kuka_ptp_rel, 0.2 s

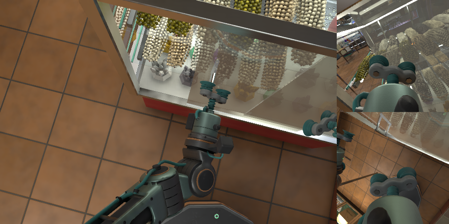R joints 158 -8 -63 138 -58 -22 159, 380 -377 1079, 43 22 -88, -7 -96 -28, 40. L joints 112 -13 50 96 -15 58 87, 547 -252 1045, 71 -71 0, -55 -55 -63, 40. Torso joints 641. Camera 454 -86 1706, 15 -8 -99, -51 -86 0

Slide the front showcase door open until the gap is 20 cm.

R: PTP_REL {A1 0.19, A2 -0.18, A3 0.00, A4 -0.20, A5 -0.06, A6 -0.32, A7 0.36}
L: PTP_REL {A1 1.85, A2 1.04, A3 -1.11, A4 4.57, A5 -2.27, A6 2.60, A7 -0.75}
SET_torso({t1 -2.1})
